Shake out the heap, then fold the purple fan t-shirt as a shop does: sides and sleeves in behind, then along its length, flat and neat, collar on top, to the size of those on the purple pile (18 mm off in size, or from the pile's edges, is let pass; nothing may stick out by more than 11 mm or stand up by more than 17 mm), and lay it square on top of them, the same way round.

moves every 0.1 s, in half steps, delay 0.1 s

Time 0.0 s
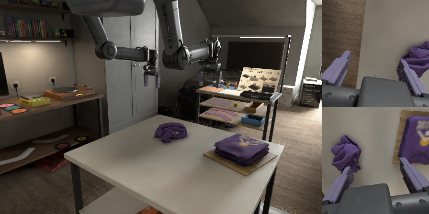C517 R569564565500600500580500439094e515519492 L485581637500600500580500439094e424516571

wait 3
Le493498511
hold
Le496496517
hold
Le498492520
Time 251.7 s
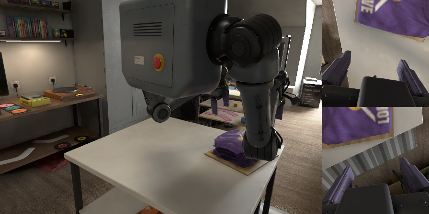C517 R628591490518597516572476565094e577579412 L582592542518597516427524436094e497581504

hold
R486500485504500498500 L485500488502500498500
R471498471506500495500 L469498475506500495500
R461498462505500493500 L456498465505500493500
R461494460505500493500 L454494465505500491500
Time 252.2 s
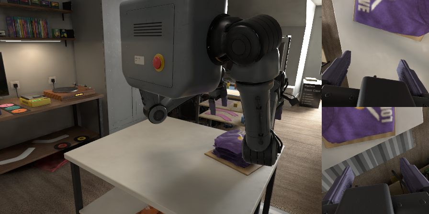C517 R624591486520596519572472564094e575581407 L577591538521596519428528436094e493582503

R459492458507500493500e486512433 L454492465507500491500
R457494457507500491500e488508427 L452494463507500493500
R455496455507500491500e487506425 L449496460507500493500
R455494455507500493500 L451496461507500491500
R457494457507500493500 L454494463507500491500
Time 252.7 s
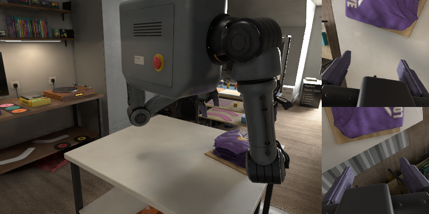C517 R612589474528593525569462562094e571584389 L564589528528593525431538438094e474584501

R461496460505500493500 L456494465505500493500e428486524
R466496464505500493500 L460496468506500495500e435482528
R468496469506500495500 L465496474506500495500e446482524
R482498482 L480498484e467490514
L493500495
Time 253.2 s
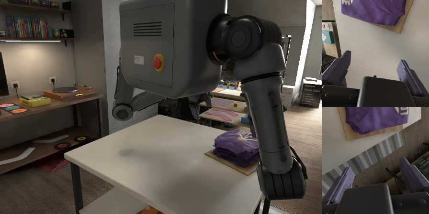C517 R603588464534589530567455559094e571581369 L553588520534589530433545441094e455581507

R502498502
hold
hold
hold
hold
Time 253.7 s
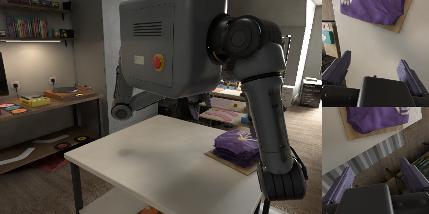C517 R602588463533589530567455559094e571581368 L553588519534589530433545441094e454580508

hold
hold
hold
hold
hold
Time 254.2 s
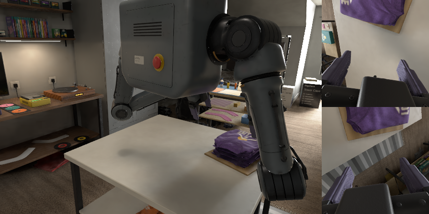C517 R603588464533589530567455559094e571581368 L553588519534589530433545441094e454580508

hold
hold
hold
hold
hold
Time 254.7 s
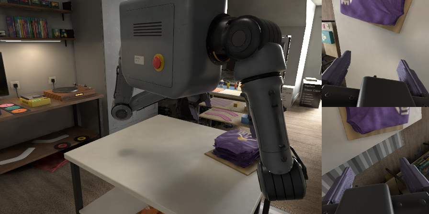C517 R603588464533589530567455559094e571581368 L553588519534589530433545441094e454580508

done
